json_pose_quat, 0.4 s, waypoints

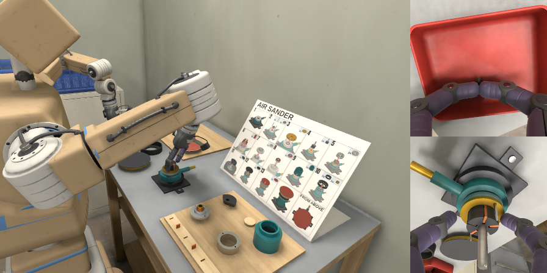R 399 -41 74, -19 29 -94, -84 -54 0, 52, tips 0 -34 146, 0 34 146. L 333 362 23, 13 -6 -99, -45 -90 0, 0, tips 0 8 130, 0 -6 130. Base. Camera 39 -721 524, 53 74 -41, 83 -56 5
{"right": {"position": [0.399, -0.041, 0.074], "rotation": [0.082, -0.863, 0.474, 0.154], "gripper": 0.052, "thumb": [0.000, -0.034, 0.146], "index": [0.000, 0.034, 0.146]}, "left": {"position": [0.333, 0.362, 0.023], "rotation": [0.017, 0.971, -0.228, 0.069], "gripper": 0.000, "thumb": [0.000, 0.008, 0.130], "index": [0.000, -0.006, 0.130]}, "base": [0.000, 0.000, 0.000]}

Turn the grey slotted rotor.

{"right": {"position": [0.398, -0.042, 0.100], "rotation": [0.076, -0.856, 0.495, 0.129]}, "left": {"thumb": [0.000, 0.001, 0.125], "index": [0.000, 0.003, 0.125]}}
